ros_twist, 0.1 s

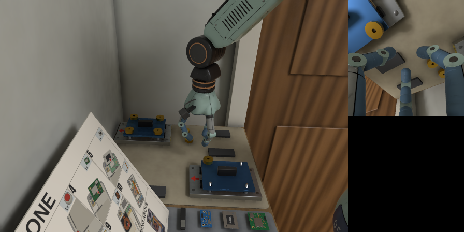R 400 -228 79, -1 1 -100, 47 -88 -1, 38, tips 0 -27 146, 24 14 147, -23 13 147. Base. Camera 448 419 519, 4 -86 -50, -100 -5 2

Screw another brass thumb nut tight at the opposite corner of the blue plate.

twist: {linear: {x: 0.043, y: -0.134, z: 0.000}, angular: {x: -0.01, y: 0.01, z: 2.10}}
gripper: {position: 0.038}
thumb: {thumb_x: 0.000, thumb_y: 0.000, thumb_z: 0.000}
index: {index_x: 0.000, index_y: 0.000, index_z: 0.000}
middle: {middle_x: 0.000, middle_y: 0.000, middle_z: 0.000}
cmd_vel: {linear: {x: 0.000, y: 0.000}, angular: {z: 0.00}}
